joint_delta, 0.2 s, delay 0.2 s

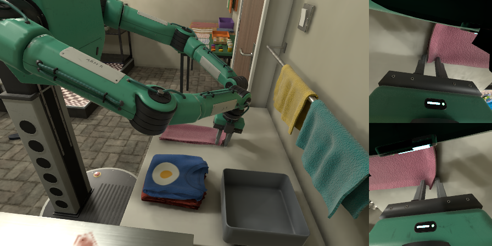R joints 66 7 -85 57 75 -85 -41, 648 -11 16, -16 0 -99, 99 1 -16, 26. L joints 70 17 -92 64 81 -79 -42, 658 93 15, -13 0 -99, -99 -1 13, 25. Torso joints 685. Base. Camera 561 -734 571, -8 83 -55, 99 11 3

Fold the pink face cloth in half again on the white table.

R496495504486515485490492 L498501501503506491501494 B500500500
